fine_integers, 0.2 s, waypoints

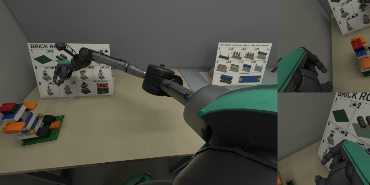R 667 40 148, -18 69 -70, 97 24 -1, 16, tips 15 25 124, 15 68 125, 6 44 74, -10 40 66, -22 39 60. L 491 308 244, -1 -1 -100, -100 9 1, 11, tips 15 -28 124, 15 -66 125, 6 -43 74, -10 -40 66, -21 -39 60. Base. Head -34 40. Camera 107 -48 491, 58 -43 -69, -56 -82 5
66720,3968,14825,-15004,-19136,-6229,1571,1496,2515,12390,1524,6811,12525,626,4362,7429,-961,4013,6618,-2164,3910,5976,49067,30836,24441,21064,-23130,53,1094,1537,-2846,12431,1540,-6557,12540,616,-4324,7382,-957,-3976,6632,-2135,-3880,5979,0,0,0,-6008,6967

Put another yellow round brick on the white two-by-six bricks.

67194,3644,14724,-15039,-19142,-6249,1589,1492,2518,12388,1466,6797,12503,607,4405,7370,-962,4030,6560,-2158,3923,5963,49071,30848,24432,21058,-23128,55,1037,1534,-2854,12431,1526,-6556,12536,604,-4325,7339,-958,-3977,6642,-2094,-3885,5921,-6,-2,0,-5987,6968
